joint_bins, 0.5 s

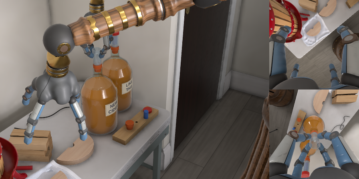R joints -87 -47 90 94 49 -91 53, 531 -599 387, 3 3 -100, 59 -81 -1, 36, tips 0 -27 178, 29 1 179, 1 29 178, -26 1 178. L joints -78 65 104 93 -51 -73 33, 645 -92 417, 17 -17 -97, -55 -84 5, 195, tips 0 110 179, 110 0 179, 0 -110 179, -110 0 179. Torso joints 529. Camera 456 842 1084, -5 -85 -52, -100 5 1

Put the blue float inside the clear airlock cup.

128 128 128 128 128 128 128 63 128 124 129 132 128 129 128 133 128 122 127 129 128 128 128 128 128 128 128 255 128 128 128 128 128 128 128 128 128 128 128 128 128
